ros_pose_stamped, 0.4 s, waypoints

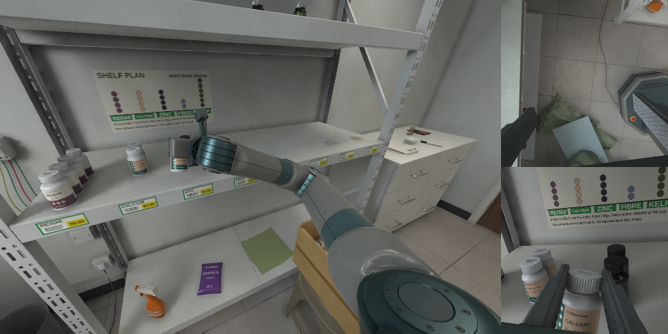R 703 -243 898, 98 -3 -19, -8 -96 -26, 42. L 504 551 1104, 0 0 -100, 0 -100 0, 128. Base. Head -40 28. Camera 125 -58 1108, 68 -57 -46, -64 -77 0
right_pose: {position: {x: 0.7026, y: -0.2433, z: 0.8981}, orientation: {x: -0.764, y: 0.113, z: -0.630, w: 0.076}}
right_gripper: {position: 0.0418}
left_pose: {position: {x: 0.5036, y: 0.5507, z: 1.1045}, orientation: {x: 1.000, y: 0.000, z: -0.001, w: 0.000}}
left_gripper: {position: 0.1280}
base: {forward: 0.0000, left: 0.0000, turn_left: 0.000}
head: {pan: -0.700, tilt: 0.480}

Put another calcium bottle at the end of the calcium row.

right_pose: {position: {x: 0.7575, y: -0.1343, z: 0.8980}, orientation: {x: -0.680, y: 0.004, z: -0.732, w: 0.044}}
right_gripper: {position: 0.0319}
left_pose: {position: {x: 0.5035, y: 0.5512, z: 1.1043}, orientation: {x: 1.000, y: 0.000, z: 0.000, w: 0.000}}
base: {forward: -0.0001, left: -0.0001, turn_left: 0.000}
